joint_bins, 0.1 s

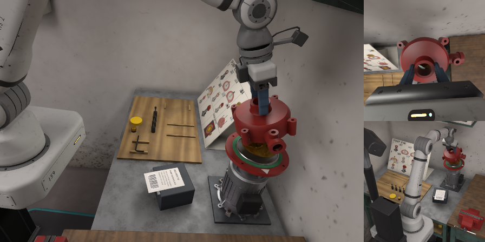R joints -5 24 86 0 49 -1, 697 57 374, 36 3 -93, 10 -99 0, 48. Torso joints 476. Base. Camera 507 -429 637, 1 82 -58, 99 7 11

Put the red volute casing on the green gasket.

129 130 128 129 126 126 88 128 128 128 128
